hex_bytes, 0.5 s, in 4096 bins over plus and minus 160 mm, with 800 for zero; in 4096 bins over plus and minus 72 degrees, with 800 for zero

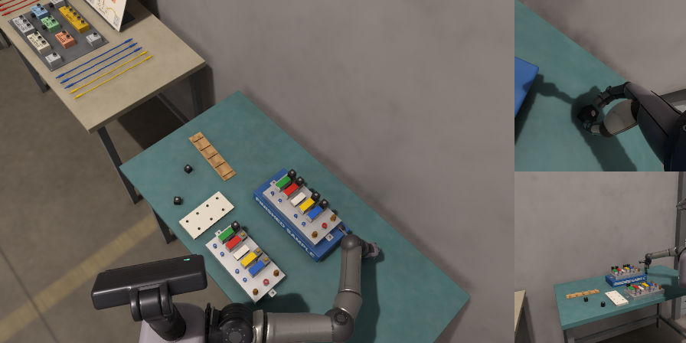R 447 1436 507, 0 100 0, 98 0 20, 34, tips 13 16 104, 20 63 105, 6 62 105, -8 34 55. Base. Camera 2323, 3 86 51, 100 -4 0

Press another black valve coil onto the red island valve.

7FD80482B800800800923800800800800800800800800800800800800800800800
